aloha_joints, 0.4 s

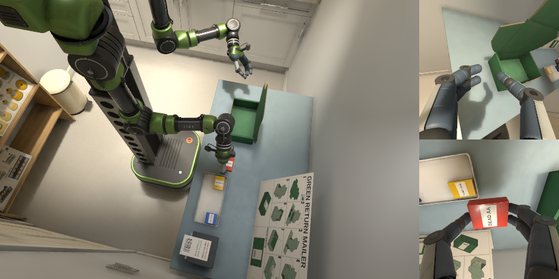R joints -7 -3 105 -42 -96 -84, 478 -251 1015, 19 -1 -98, 3 100 0, 59, tips 0 -38 145, 12 38 146, -12 38 147. L joints 32 -7 97 76 -107 38, 478 228 1050, 63 -49 -60, -35 -87 35, 26, tips 0 22 146, 12 -21 147, -12 -21 147. Torso joints 835. Base. Camera 476 -634 2105, -8 40 -91, 97 22 1
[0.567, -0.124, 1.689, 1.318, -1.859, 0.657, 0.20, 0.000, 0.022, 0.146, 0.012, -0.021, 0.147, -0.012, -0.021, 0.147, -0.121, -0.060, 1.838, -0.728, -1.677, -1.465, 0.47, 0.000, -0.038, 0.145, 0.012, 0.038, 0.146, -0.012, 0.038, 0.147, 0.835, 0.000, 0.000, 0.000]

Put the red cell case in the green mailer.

[0.567, -0.124, 1.689, 1.318, -1.860, 0.656, 0.21, 0.000, 0.022, 0.146, 0.012, -0.021, 0.147, -0.012, -0.021, 0.147, -0.391, 0.032, 1.736, -0.732, -1.666, -1.394, 0.35, 0.000, -0.025, 0.143, 0.012, 0.026, 0.145, -0.012, 0.024, 0.145, 0.835, 0.000, 0.000, 0.000]
